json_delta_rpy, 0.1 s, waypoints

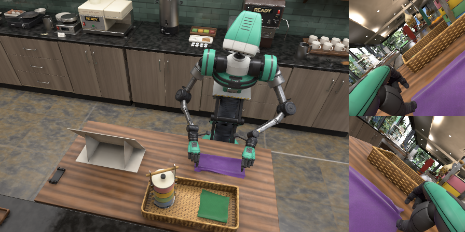R 635 -186 841, 44 11 -89, 87 20 45, 24, tips 15 17 125, 15 70 125, 7 43 74, -10 41 66, -22 39 59. L 624 97 850, 46 -8 -88, -87 15 -47, 19, tips 15 -22 125, 15 -69 126, 7 -43 74, -10 -40 66, -21 -39 59. Base. Camera 1593 -156 2103, -73 -13 -67, -19 98 1

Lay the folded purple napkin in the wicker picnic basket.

{"right": {"position": {"x": -7.9, "y": 1.4, "z": 32.2}, "rotation": {"roll": -2.9, "pitch": 11.9, "yaw": -0.4}, "grip": 0.18, "thumb": {"thumb_x": 0.0, "thumb_y": 7.3, "thumb_z": -1.0}, "index": {"index_x": -0.3, "index_y": -0.2, "index_z": 0.0}, "middle": {"middle_x": -0.1, "middle_y": 0.1, "middle_z": 0.2}, "ring": {"ring_x": 0.0, "ring_y": 0.0, "ring_z": 0.2}, "little": {"little_x": 0.6, "little_y": 0.2, "little_z": -0.2}}, "left": {"position": {"x": -8.8, "y": 0.0, "z": 31.3}, "rotation": {"roll": 2.3, "pitch": 11.8, "yaw": 0.3}, "grip": 0.19, "thumb": {"thumb_x": -1.0, "thumb_y": -2.2, "thumb_z": 0.0}, "index": {"index_x": -0.1, "index_y": 0.4, "index_z": 0.0}, "middle": {"middle_x": -0.1, "middle_y": 0.0, "middle_z": 0.1}, "ring": {"ring_x": -0.1, "ring_y": 0.1, "ring_z": -0.1}, "little": {"little_x": 0.5, "little_y": -0.1, "little_z": -0.5}}, "base": {"forward": 0.0, "left": -0.6, "turn_left": 0.0}}
